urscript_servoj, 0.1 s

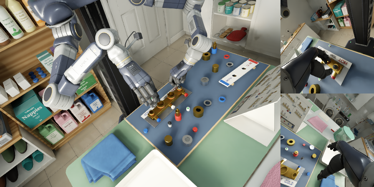R joints 42 68 -66 112 44 -99 51, 493 -153 301, 0 0 -100, 100 0 0, 96, tips 15 -12 123, 21 106 124, 4 106 125, -13 107 122, -28 104 102. L joints 41 68 -97 80 106 -74 -86, 418 102 108, 0 0 -100, 50 87 0, 24, tips 15 -27 125, 24 -66 126, 6 -66 126, -10 -42 58, -22 -41 52. Torso joints 706. Base. Camera 894 -388 780, -62 33 -71, 64 73 -22
servoj([0.7265, 1.1841, -1.1470, 1.9604, 0.7636, -1.7227, 0.8927]) # right
rq_move(0) # right
set_thumb([0.015, -0.012, 0.123]) # right
set_index([0.021, 0.106, 0.124]) # right
set_middle([0.004, 0.106, 0.125]) # right
set_ring([-0.013, 0.107, 0.122]) # right
set_little([-0.028, 0.104, 0.102]) # right
servoj([0.7076, 1.1795, -1.6988, 1.3903, 1.8542, -1.2861, -1.5063]) # left
rq_move(190) # left
set_thumb([0.015, -0.027, 0.125]) # left
set_index([0.024, -0.066, 0.126]) # left
set_middle([0.006, -0.066, 0.126]) # left
set_ring([-0.010, -0.042, 0.058]) # left
set_little([-0.022, -0.041, 0.052]) # left
set_torso([0.706])
set_base([0.000, 0.000, 0.0000])

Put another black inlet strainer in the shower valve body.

servoj([0.7277, 1.1826, -1.1484, 1.9590, 0.7623, -1.7202, 0.8912]) # right
servoj([0.6448, 1.2025, -1.6580, 1.3959, 1.8454, -1.2071, -1.3194]) # left
rq_move(182) # left
set_thumb([0.015, -0.026, 0.125]) # left
set_index([0.024, -0.068, 0.126]) # left
set_middle([0.006, -0.069, 0.126]) # left
set_ring([-0.010, -0.041, 0.063]) # left
set_little([-0.021, -0.040, 0.056]) # left
set_base([0.000, 0.000, -0.0001])
